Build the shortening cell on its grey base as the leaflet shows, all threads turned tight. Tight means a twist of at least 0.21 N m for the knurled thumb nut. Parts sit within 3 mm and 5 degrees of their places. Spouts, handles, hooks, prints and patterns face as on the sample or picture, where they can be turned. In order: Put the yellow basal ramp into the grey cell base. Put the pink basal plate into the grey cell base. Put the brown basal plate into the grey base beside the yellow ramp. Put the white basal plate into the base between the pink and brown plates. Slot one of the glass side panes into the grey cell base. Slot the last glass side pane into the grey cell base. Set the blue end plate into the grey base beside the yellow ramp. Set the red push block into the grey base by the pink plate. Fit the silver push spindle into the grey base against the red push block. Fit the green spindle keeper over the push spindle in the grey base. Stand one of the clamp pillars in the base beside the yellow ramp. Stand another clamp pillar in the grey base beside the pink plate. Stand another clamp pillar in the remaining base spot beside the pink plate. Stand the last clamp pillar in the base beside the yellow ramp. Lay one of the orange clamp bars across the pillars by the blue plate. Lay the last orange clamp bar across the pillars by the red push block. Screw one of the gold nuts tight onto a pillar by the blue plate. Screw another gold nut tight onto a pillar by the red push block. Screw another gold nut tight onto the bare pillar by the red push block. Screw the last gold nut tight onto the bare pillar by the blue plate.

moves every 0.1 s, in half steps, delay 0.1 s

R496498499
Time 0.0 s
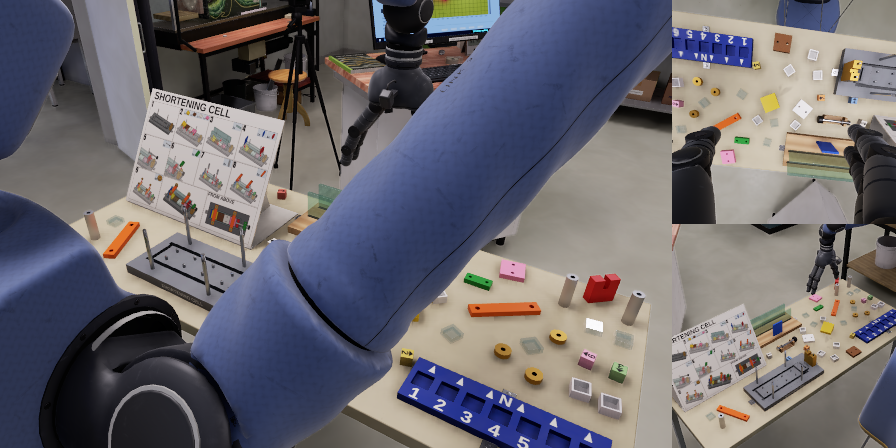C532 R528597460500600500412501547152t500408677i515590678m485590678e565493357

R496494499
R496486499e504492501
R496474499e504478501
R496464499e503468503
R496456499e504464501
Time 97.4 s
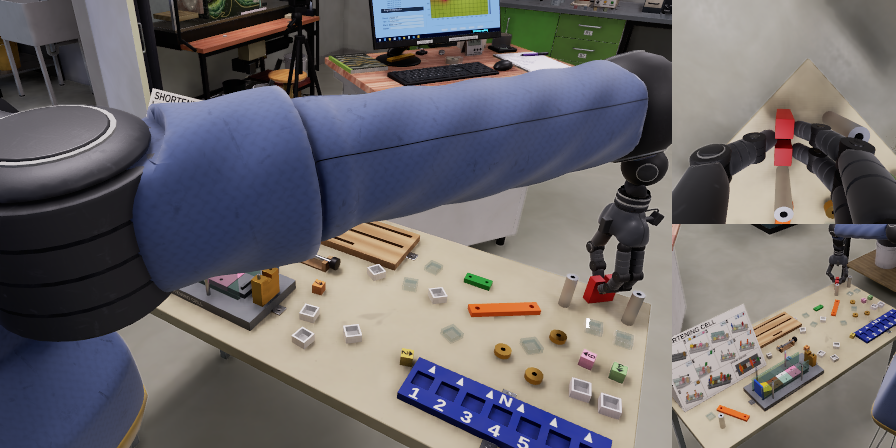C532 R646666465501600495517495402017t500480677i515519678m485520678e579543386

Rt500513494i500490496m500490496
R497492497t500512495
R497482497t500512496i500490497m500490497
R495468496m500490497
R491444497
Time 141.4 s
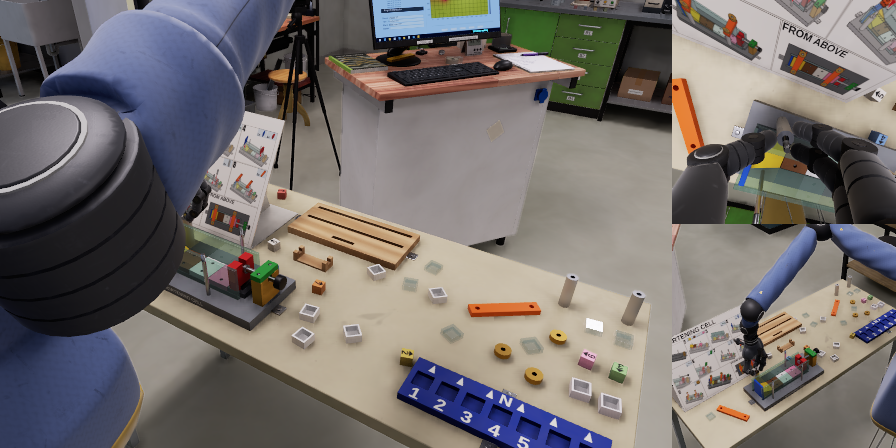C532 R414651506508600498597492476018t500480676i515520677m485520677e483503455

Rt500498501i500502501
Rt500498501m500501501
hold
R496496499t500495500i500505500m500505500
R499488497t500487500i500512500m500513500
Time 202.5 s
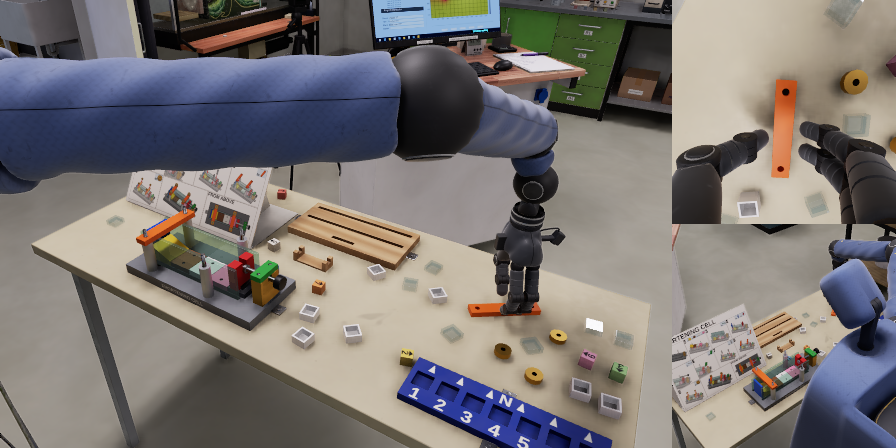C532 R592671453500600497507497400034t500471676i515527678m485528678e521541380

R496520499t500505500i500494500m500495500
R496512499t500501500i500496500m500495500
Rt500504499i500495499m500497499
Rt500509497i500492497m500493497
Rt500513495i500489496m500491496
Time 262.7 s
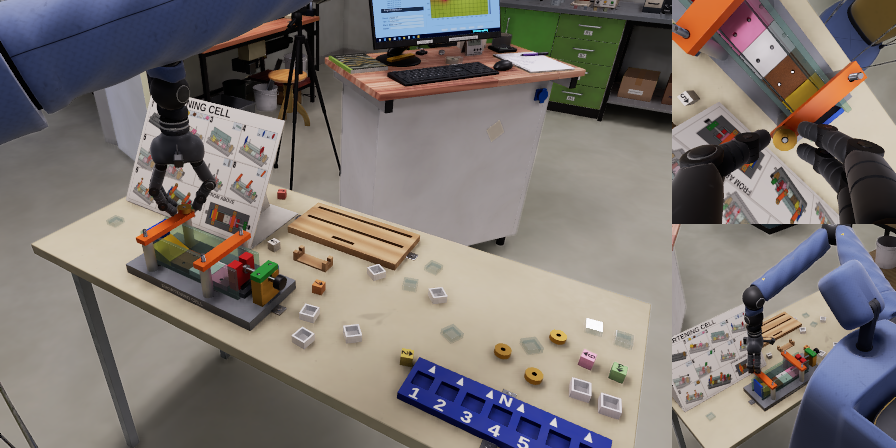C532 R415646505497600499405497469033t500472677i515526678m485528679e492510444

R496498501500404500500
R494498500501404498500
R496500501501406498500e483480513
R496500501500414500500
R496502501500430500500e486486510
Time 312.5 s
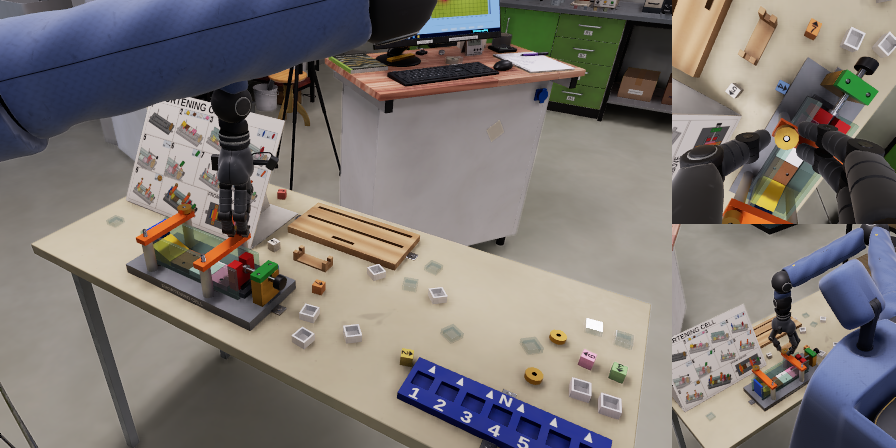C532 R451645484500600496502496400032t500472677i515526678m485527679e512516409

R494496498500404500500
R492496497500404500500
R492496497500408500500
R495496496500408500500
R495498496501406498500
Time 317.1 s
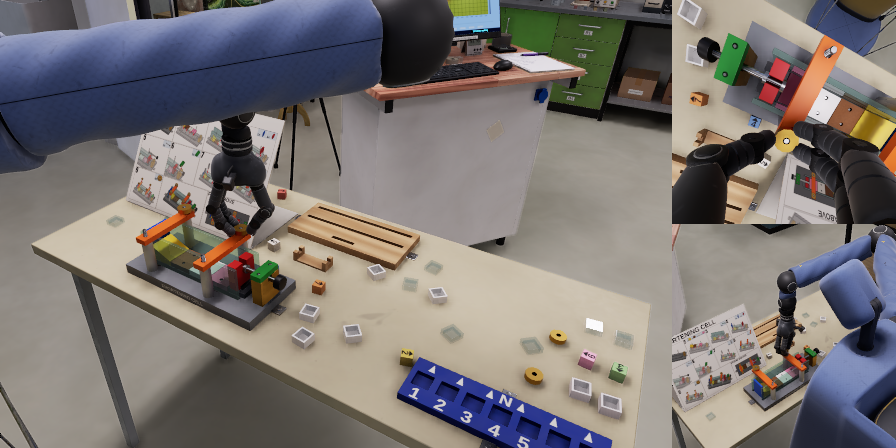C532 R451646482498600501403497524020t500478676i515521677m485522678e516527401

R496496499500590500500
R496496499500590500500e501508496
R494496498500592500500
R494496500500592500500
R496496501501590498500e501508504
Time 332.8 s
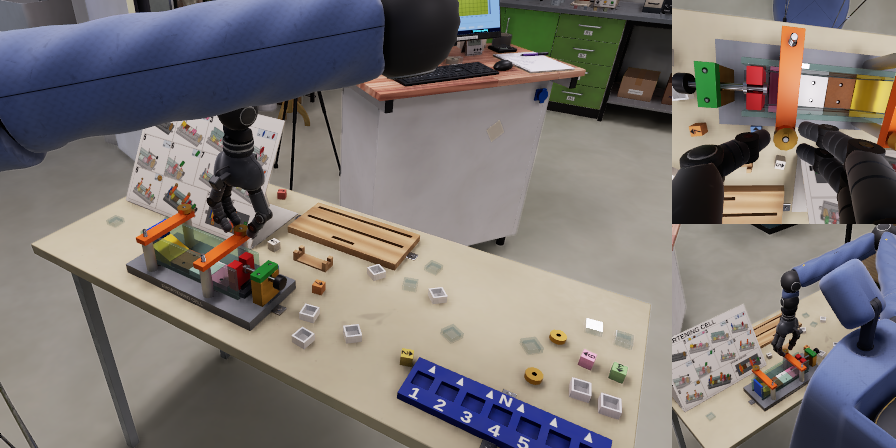C532 R451646482494600504410493543033t500471677i515527678m485527678e517523398

R497500503500414500500
R497500503501424498500
R497500501501450498500
R498498499500478500500
hold
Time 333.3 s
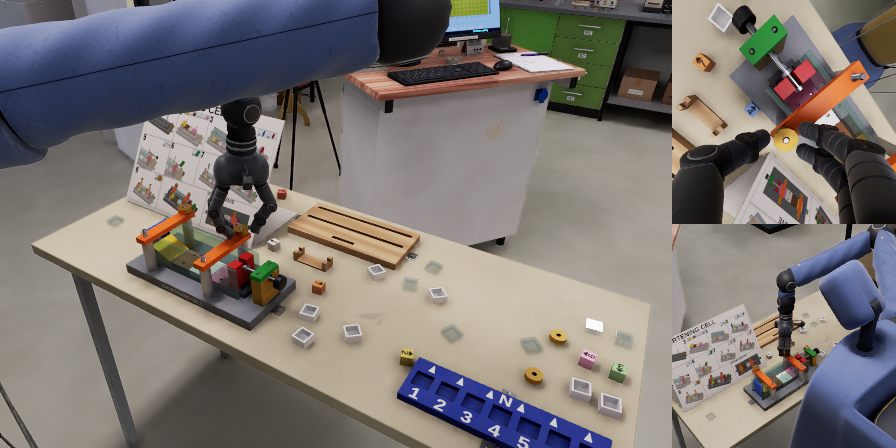C532 R451647483493600498404493473033t500471677i515527678m485527678e515521402

hold
Rt500502500m500498500
Rt500506500i500492501m500494500
Ri500490501
Rt500506500i500495500m500494500
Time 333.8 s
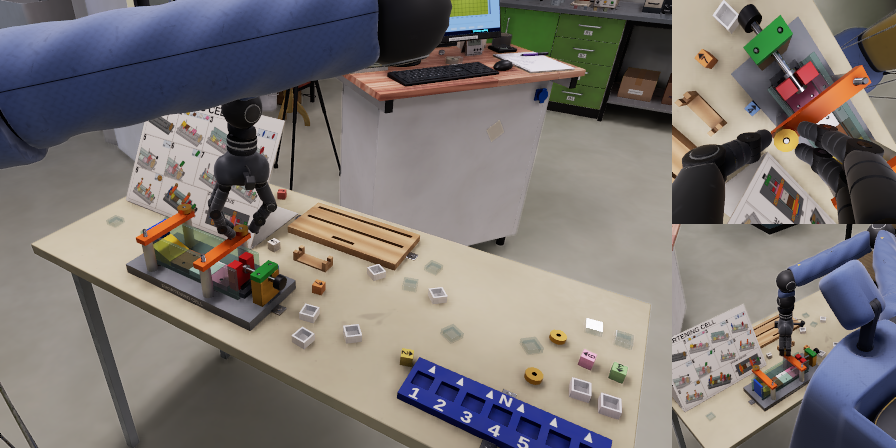C532 R451647483493600498405493470027t500475677i515524678m485524678e515521402

Rt500501499m500499499
Rt500511496i500492497m500492497
Rt500520492i500484494m500485494
Rt500525489i500480492m500480492
hold
R496496499500514500500t500524489i500480492e502498494
R496496499500534500500m500480493
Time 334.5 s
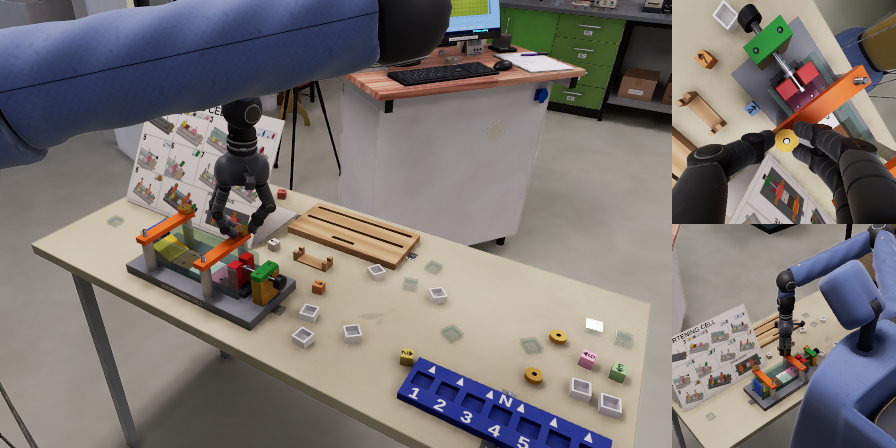C532 R451647483493600498405493471019t500479676i515520678m485521678e515521402

R497496497501548498500
R497494497501554498500
R496496499500542500500
R497496501500520500500i500485494m500480492
hold
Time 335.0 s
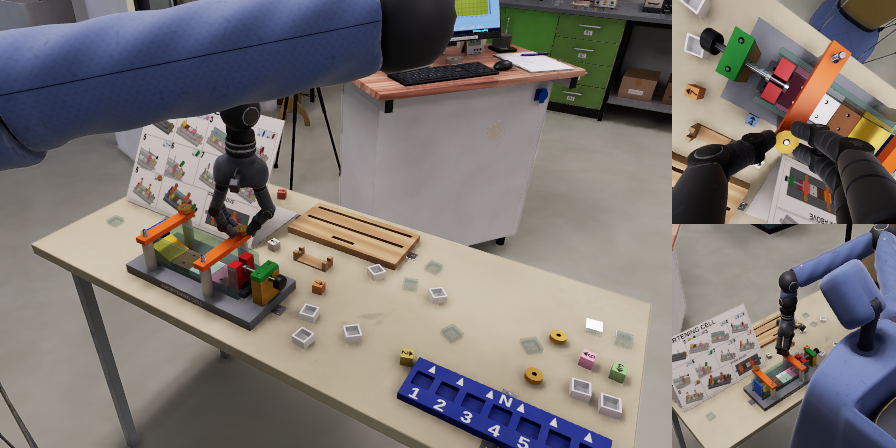C532 R451647482494600501401493509017t500480676i515517677m485522678e516523400

hold
R497496503500512500500
R497496503500522500500e502502494
R497496503500518500500
hold
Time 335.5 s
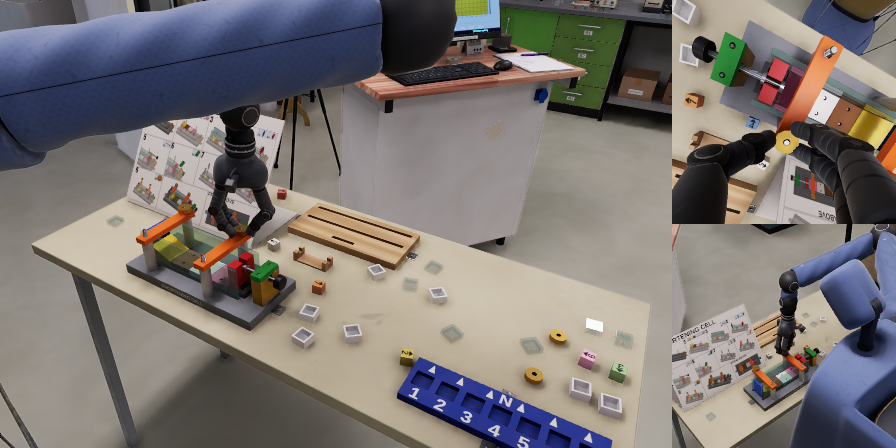C532 R451647482494600502402494519017t500480676i515517677m485522678e516523399

R497496503
hold
Rt500517493i500489496m500484494
Rt500506498i500496499m500494498
Rt500499500i500501500m500501500
Rt500498500i500502500m500502500
Rt500497500i500503500m500503500
Rt500497500i500504500m500504500
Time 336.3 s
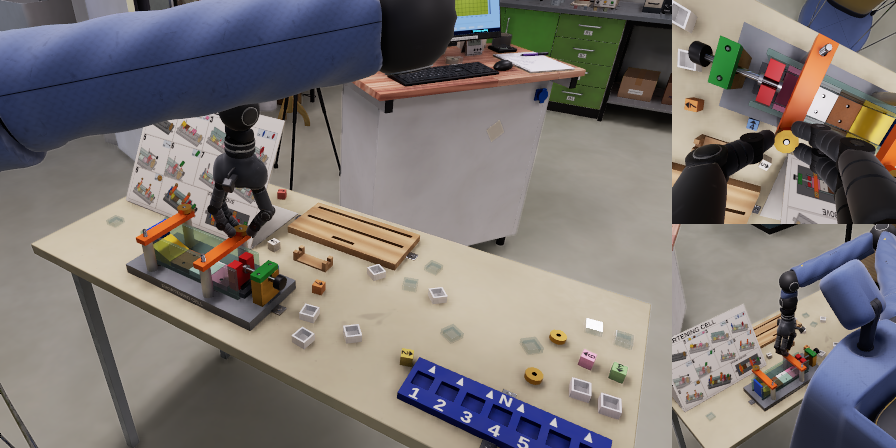C532 R451647482494600502403494521022t500477676i515519678m485524678e516523399

Rt500495500i500507500m500503500
Rt500497500i500507500
Ri500506500
Rt500499500i500502500
hold
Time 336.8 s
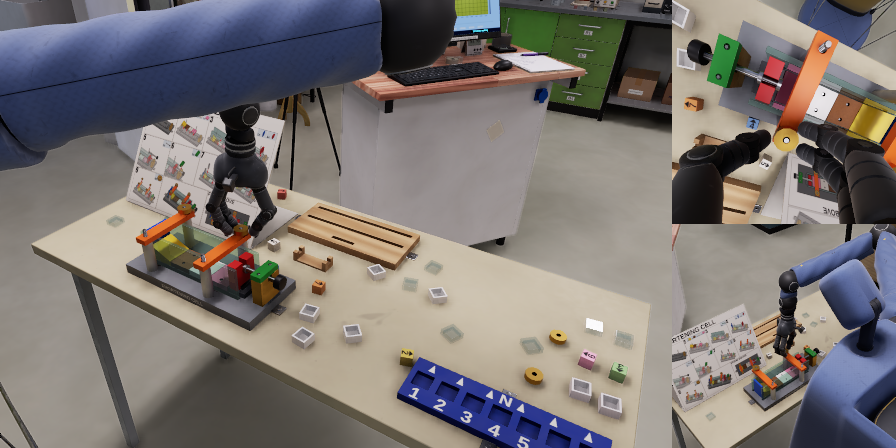C532 R451647483494600502403494522032t500472676i515527678m485527678e516523399

Ri500499500
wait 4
R497498497
hold
hold
hold
R496492499t500497500i500502500m500503500
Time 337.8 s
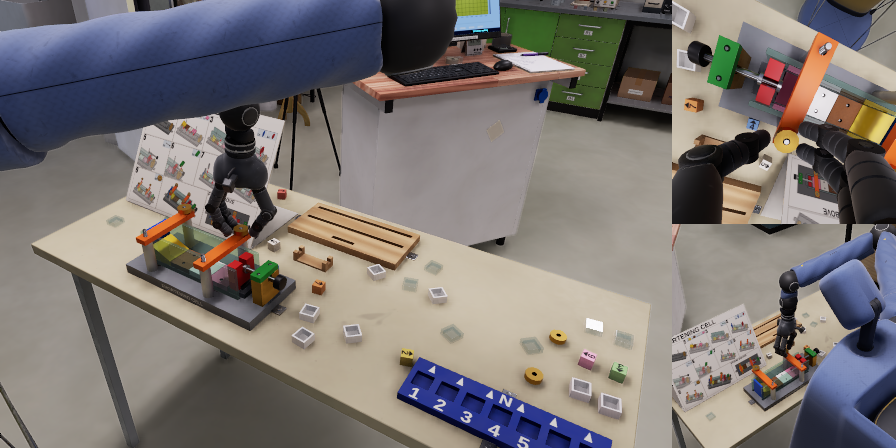C532 R451647482494600502403494522033t500472676i515527678m485527678e516523399

R496486499
R498480499m500502500
R498478499
hold
R498494499
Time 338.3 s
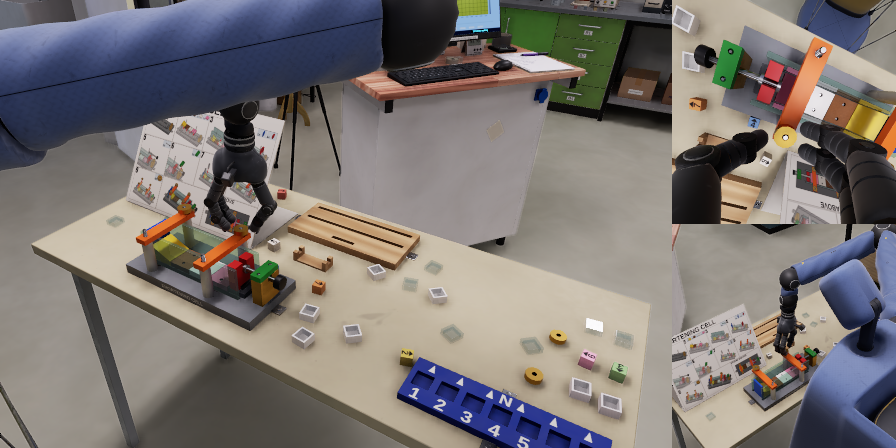C532 R451643482494600502403493522038t500469676i515529678m485529678e516522398

hold
hold
R496490499t500496500i500505500m500505500
R499484497t500493500i500508500m500508500
R509478492500496500500m500507500
R524478485500490500500e509492461
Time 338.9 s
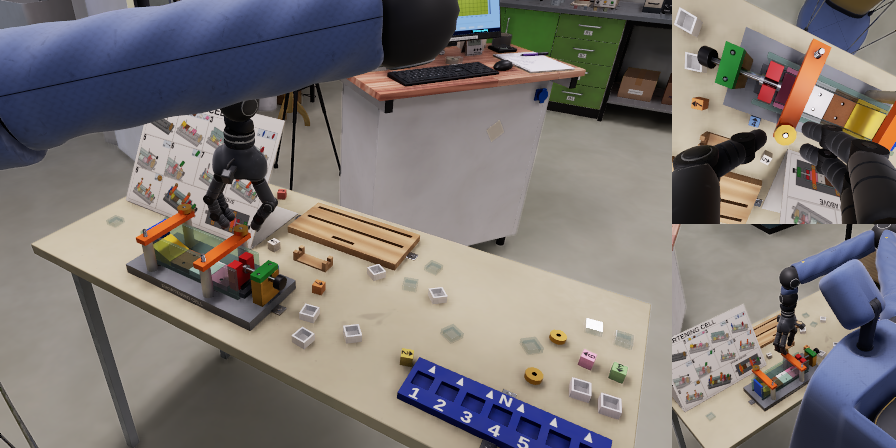C532 R452642482494600502403494522045t500466676i515533678m485533678e516521398

R548482472500480500500e511494443
R571488461500472500500e512498428
R588490452501466498500
R599492445501462498500
R604494443501460498500e509510406
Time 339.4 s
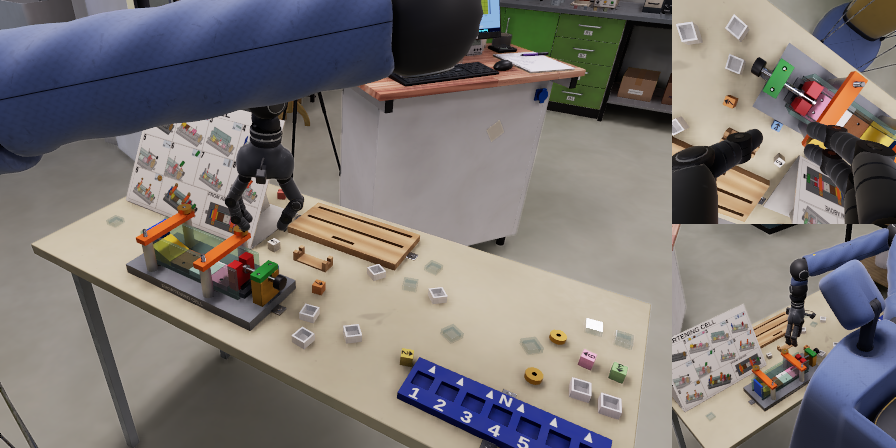C532 R468638474493600501400493501052t500462676i515537678m485537678e519519381

R604494443499460497500
R606494443499460496500
R606496443499458496500e501514422
R604496443499458496500e499512430
R604496443499460496500e497512435
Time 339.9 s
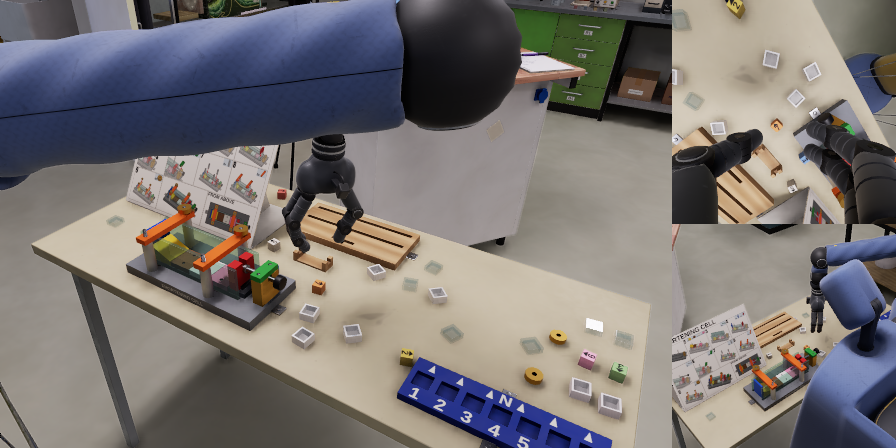C532 R498638458494600499407494463053t500462676i515537678m485537678e520523356

R599496445499462496500e496512444
R596496448499464497500
R593496449499464497500
R595498450501464496500
R600500448501462496500e495512465
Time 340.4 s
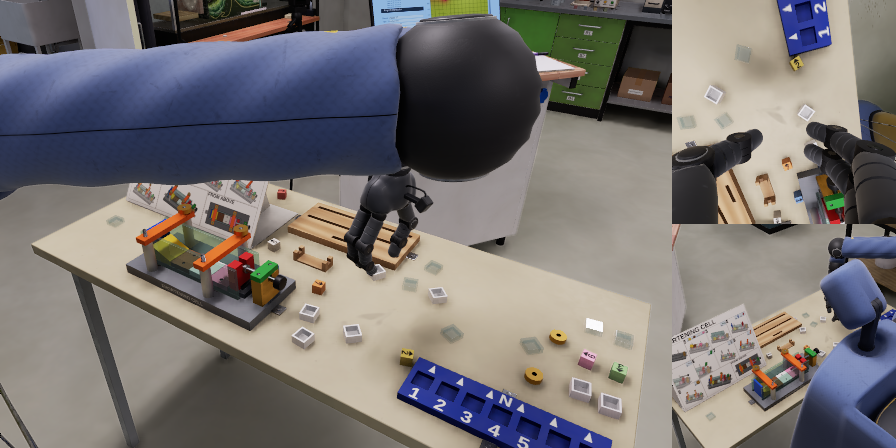C532 R526637443495600497427494432053t500462676i515537678m485537678e519527341

R604502444499460496500e496504475
R606504443500460494500
R606508443501460496500
R607512441501458496500
R606518443499458496500e500502500
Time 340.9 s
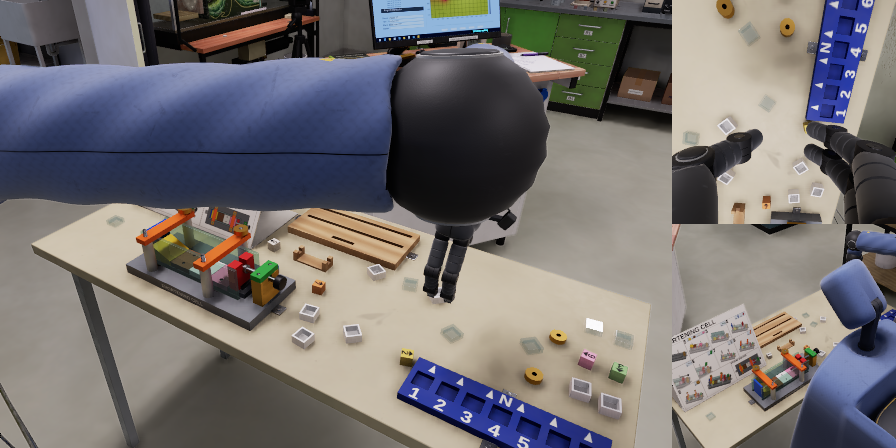C532 R555639428497600497457496410053t500462676i515537678m485537678e518530332

R604526444499460496500e502500511
R600532450501462496500e506504521
R590546453501466496500
R575558460500472494500
R555562470500480494500
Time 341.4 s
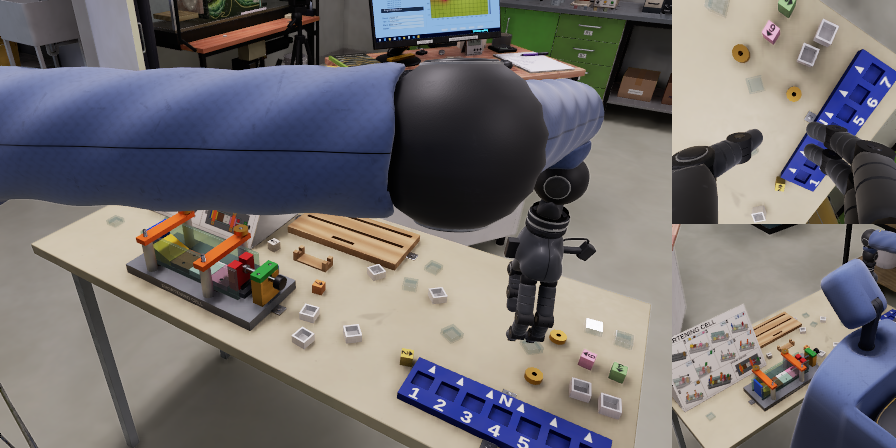C532 R583649413498600497493497400053t500462676i515537678m485537678e519531333

R531556483501486496500e507526528
R513538494e506526521
R503522499e504526512
R498506499e502512511
Re502506511
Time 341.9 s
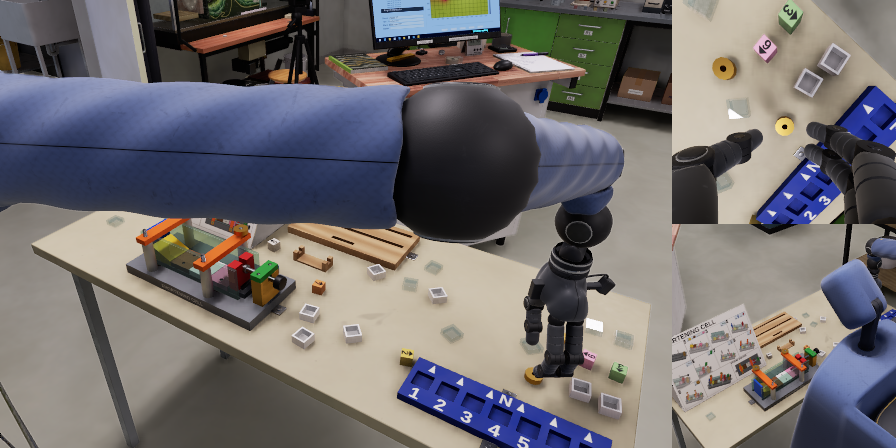C532 R592662408499600497504497400053t500462676i515537678m485537678e520537337

R495496502
hold
R496500499t500504500i500496500m500495500
R498514499t500511500i500488500m500487500
R498532499t500511500i500488500e505526523
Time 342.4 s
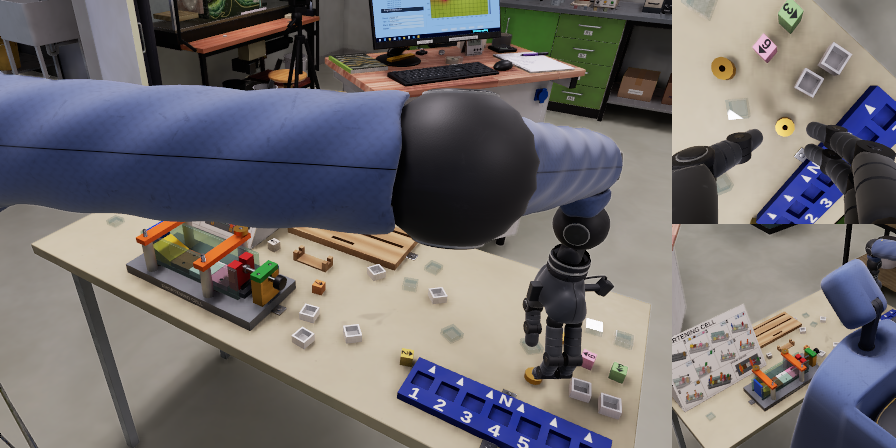C532 R592663408500600497504497400051t500462676i515537678m485536678e520538337

R496540501t500511501i500488500m500487500
R496540499t500510501i500494500m500494500
R496530499t500505500i500495500m500494500
R496522499i500499500m500498500
R496510499t500505497i500495498m500494498
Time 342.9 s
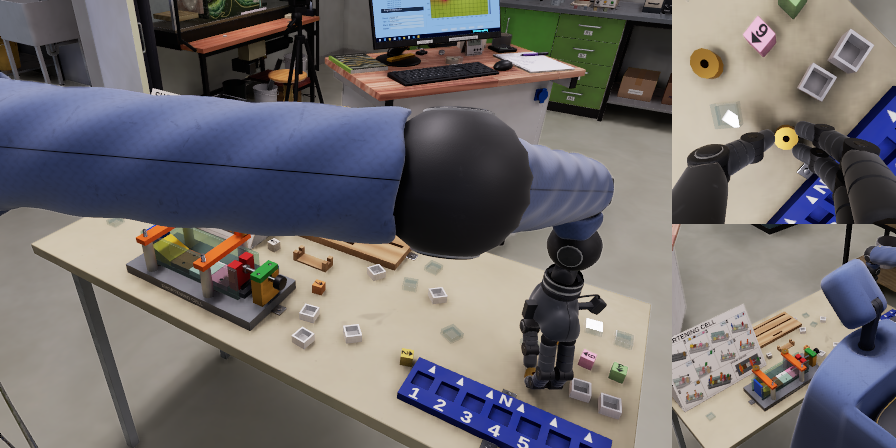C532 R592674408500600497504497400023t500477677i515523678m485522679e520542339

Rt500506498i500494498m500493498
Rt500507498i500494498
Rt500508498m500494498
R497504497498500499500i500494499m500493498
hold
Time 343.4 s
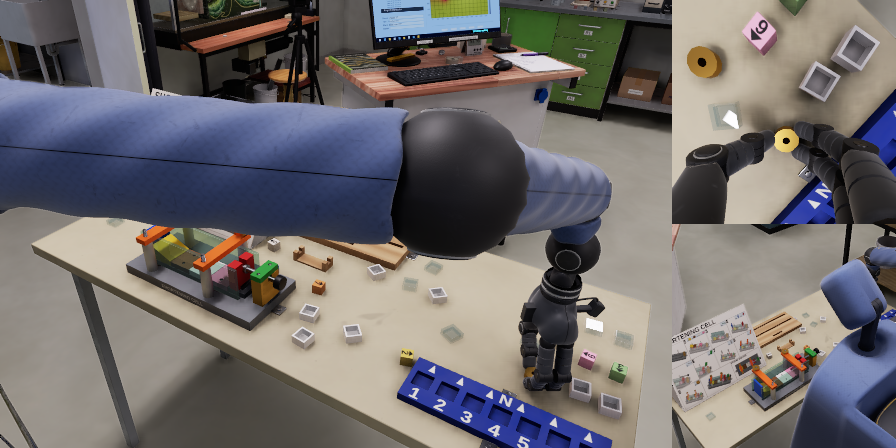C532 R592675409500600498504498400020t500478676i515522678m485520678e520543340

Rt500509497i500492498m500492497
hold
Rt500511497i500492497m500491497
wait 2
R497492497t500511496i500491497m500490497
R495478496
R489450501500496500500
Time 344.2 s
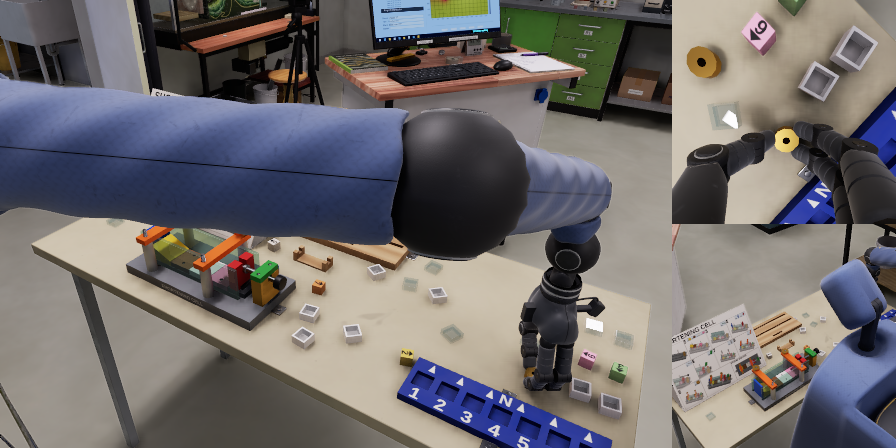C532 R592674408500600497504497400019t500479676i515521678m485520678e520543339

R480424504500494500500
R463406510500488500500
R444402517498480499500
R423408522498472499500
R407420530499466502500e492484474
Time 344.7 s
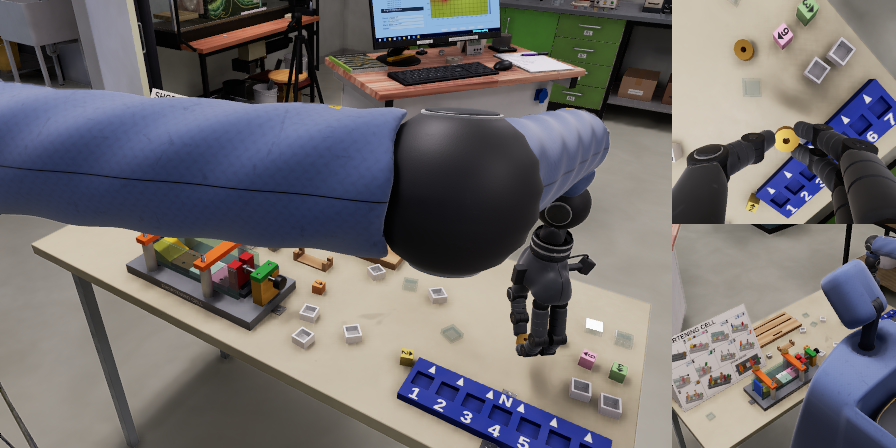C532 R582653411502600497516497401019t500479676i515521678m485520678e518539330

R398438533499462502500
R389448534499458502500
R385460535499458502500e496490492
R385470535499458504500e499482502
R381474538499456504500e501480509
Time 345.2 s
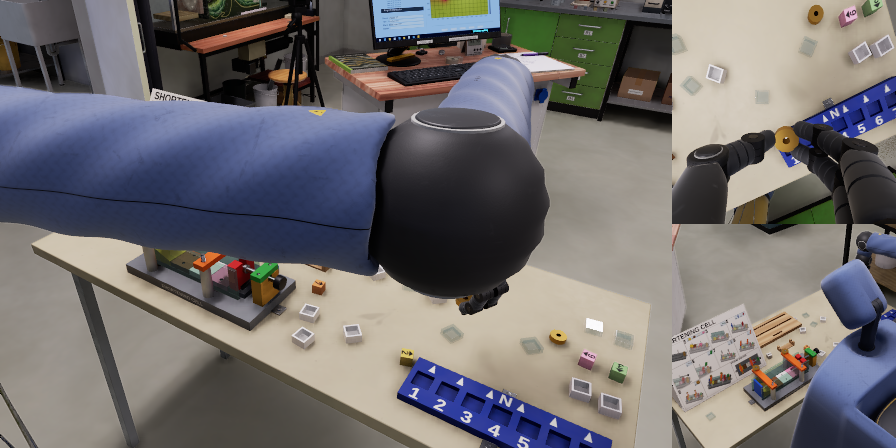C532 R554639420503600498551497414019t500479676i515521678m485520678e516536321

R380480537499454502500e502486511
R380484537499454502500e504486514
R380490537499456504500e507486523
R387492535499458504500e507484528
R392496533499460502500e507484534
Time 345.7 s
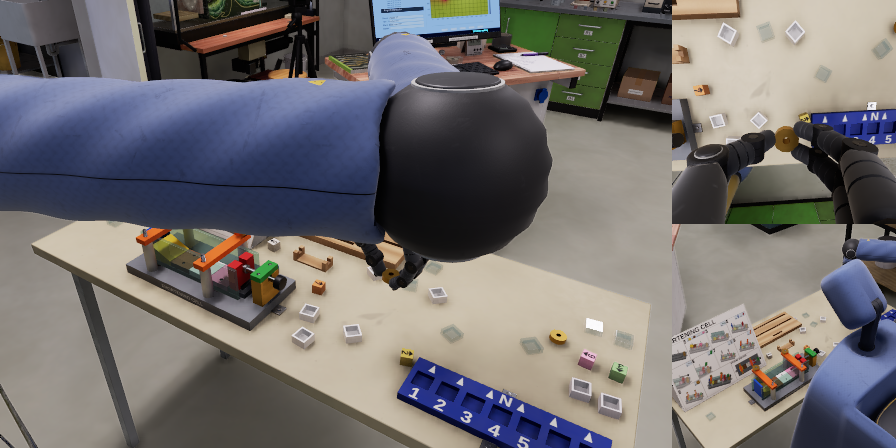C532 R523635430503600498582496442019t500479676i515521678m485520678e516532325

R392496533501460503500e507484536
R389498534501458504500e508482545
R384498536499456502500e510476556
R378498536499456502500e509472566
R377498538499454502500e509470573
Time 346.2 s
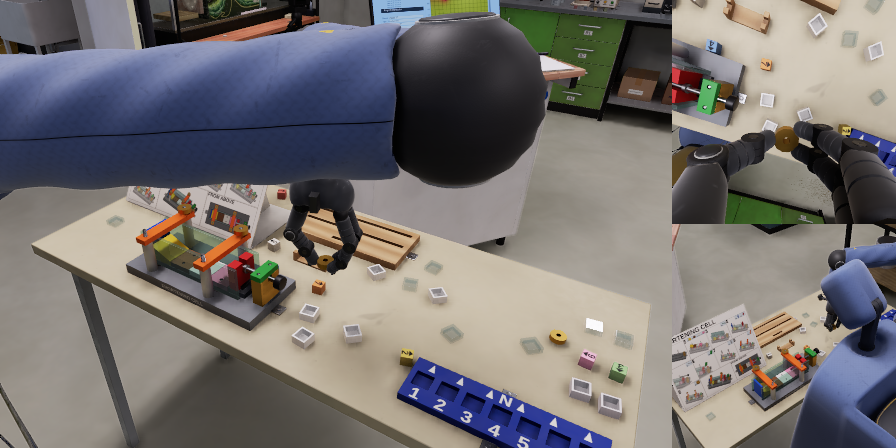C532 R493635439504600499598496478019t500479676i515521678m485520678e519525338

R375500538499454502500e506472587
R375500538499454502500e503472596
R375500538501454504500e497474602
R378500536501454504500e494476606
R380502535499456502500e491480613
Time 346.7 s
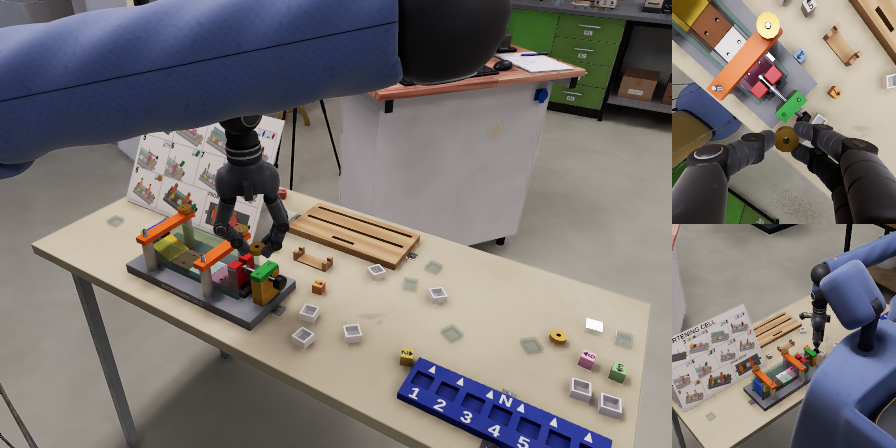C532 R461635450503600500598497521019t500479676i515521678m485520678e519515366

R389506534499458502500e485486613
R403508530499464502500e483490600
R430510520499474502500e486500571
R452514511501484503500e492510542
R475514504501492503500
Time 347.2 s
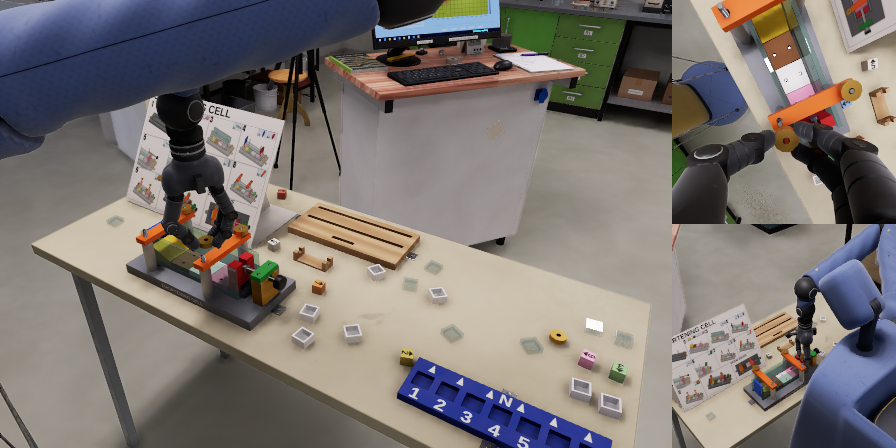C532 R437638457503600500586497551019t500479676i515521678m485520678e514510397

R489510501
R496506501
hold
hold
R496496499
hold
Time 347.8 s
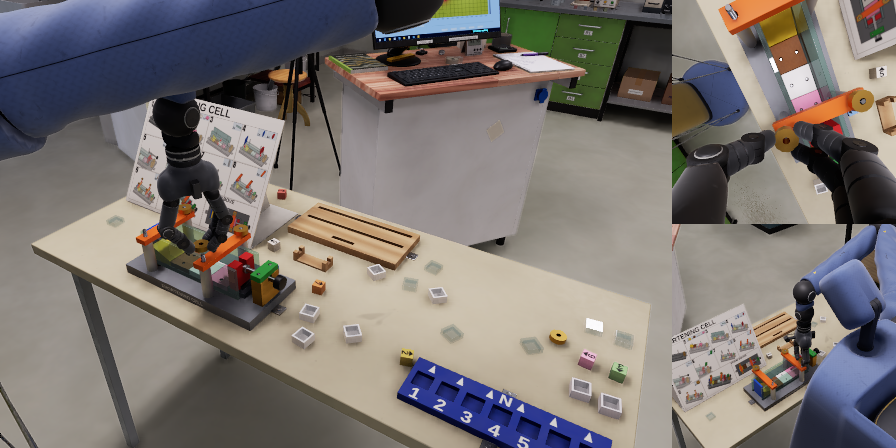C532 R435640458502600501585498553019t500479676i515521678m485520678e513512401

R496502499
R496508499498500499500
R496510499
R496508501
R496506499
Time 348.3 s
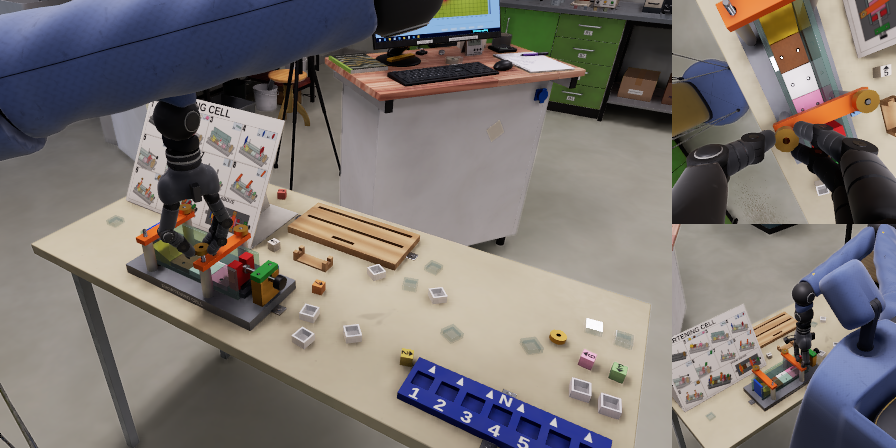C532 R435642458502600500585498553019t500479676i515521678m485520678e513513402

R496506499
R496504499
hold
hold
R496504499
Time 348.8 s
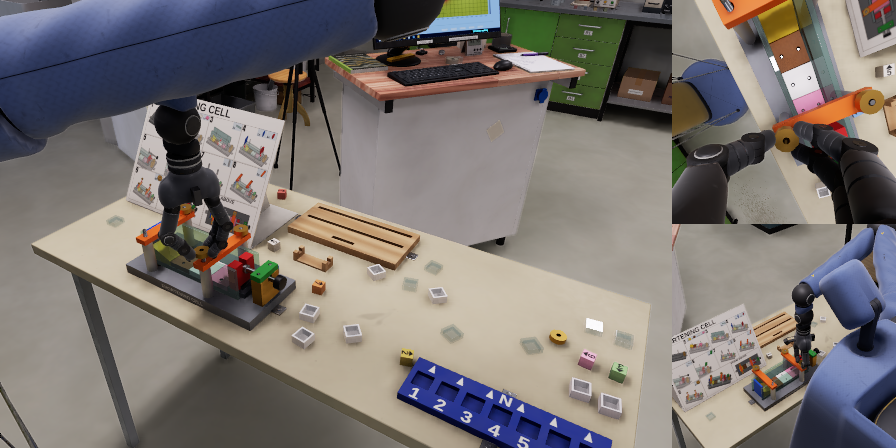C532 R435644458502600500585498553019t500479676i515521678m485520678e513514402

R496508499
R497506501
R496502501500504500500
R496500501500526500500
R496500501500552500500t500510497i500490496m500489496e501504496
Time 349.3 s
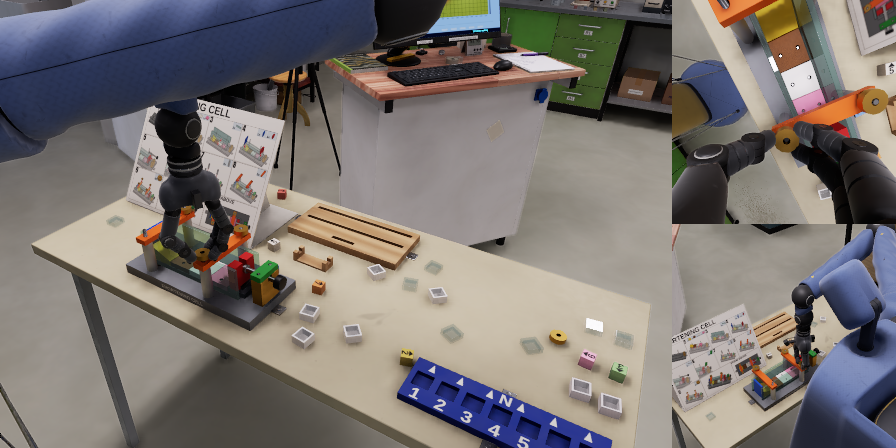C532 R435646458502600500587498550019t500479676i515521678m485520678e514516403

R496500501500574500500
R495500502500590500500e504506495
R495500502500596500500
R496500501500596500500e505508491
R497500501500596500500
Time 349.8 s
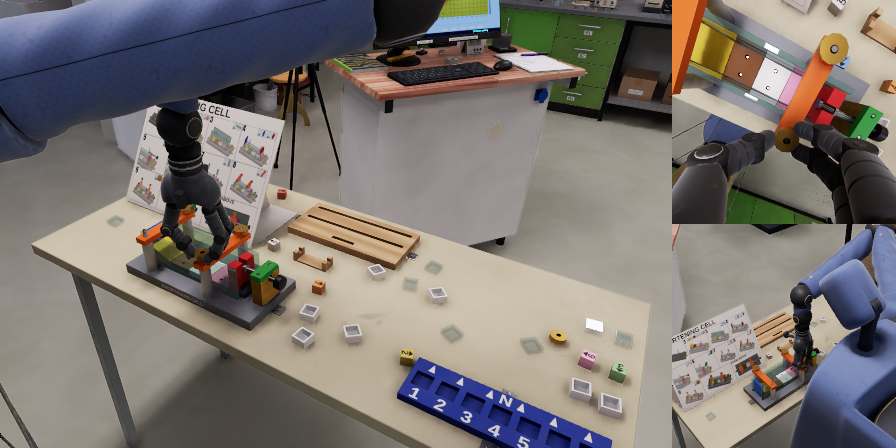C532 R435646458502600498597498476019t500479676i515521677m485520678e513516404

R497500501500596500500e506508487
R497500501500596500500
R497500501500596500500e507510486
R498500499500598500500
R498500499500596500500e505508485
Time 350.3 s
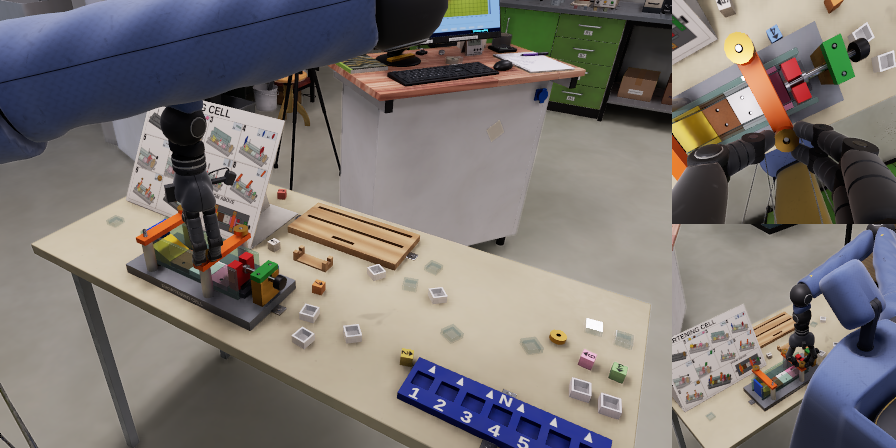C532 R435646459500600498541498409019t500479676i515521677m485520678e514517403

R498500499500596500500
R498500499500596500500
R499500497500596500500e506510481
R499500497500596500500
R497500497500596500500e502508488
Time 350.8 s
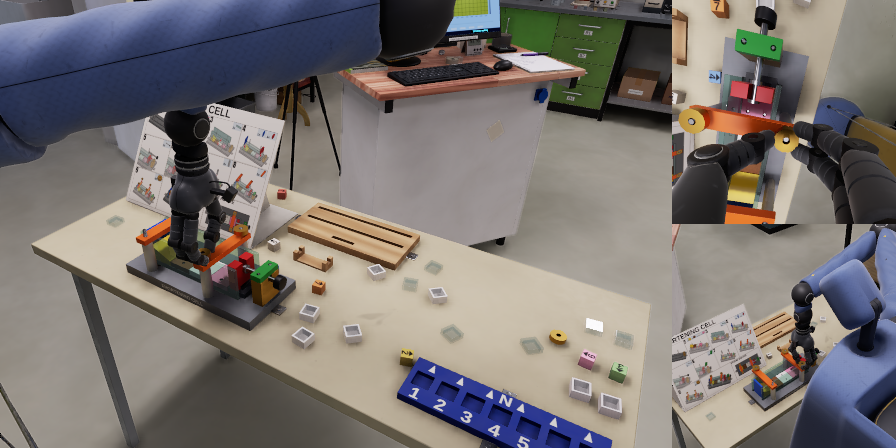C532 R436646459499600499453498412019t500479676i515520677m485520678e515519400

R497500497500596500500
R497500497500596500500
R497500497500596500500e504508489
R497500497500596500500
R495500496500596500500
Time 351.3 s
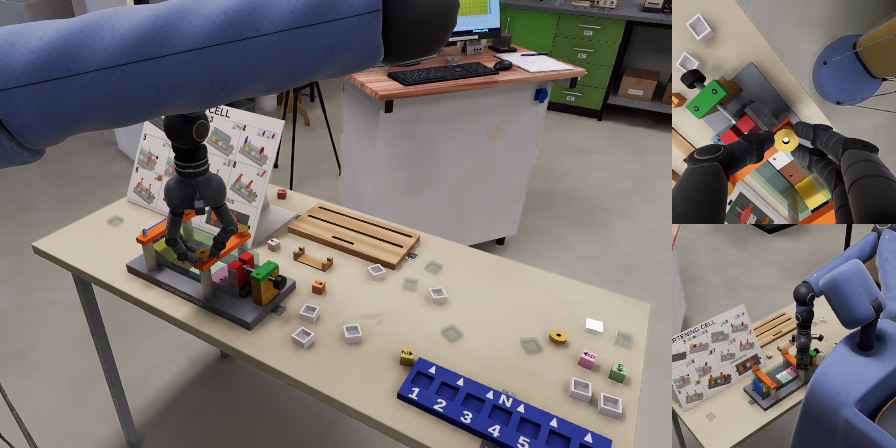C532 R436646458499600501404499473019t500479676i515520677m485519678e516520398

R495500496499594502500e501508490
R495500496499592502500
R495500496500592500500i500492498
R495500496500592500500e502506494
R494500498500592500500
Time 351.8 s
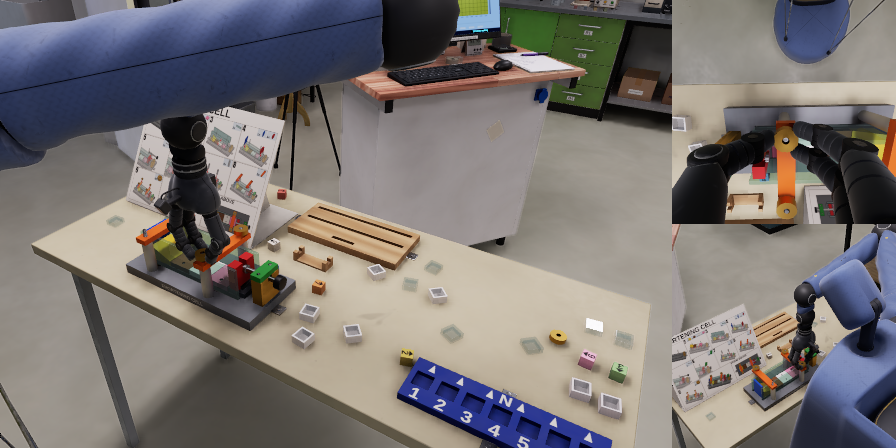C532 R436646458500600501419499558019t500478676i515520677m485519678e516521398

R494500498500592500500e504504495
R494500498499592502500
R492500497499592502500e501506496
R492500497500588500500e503504497
R494500498500572500500e501504498
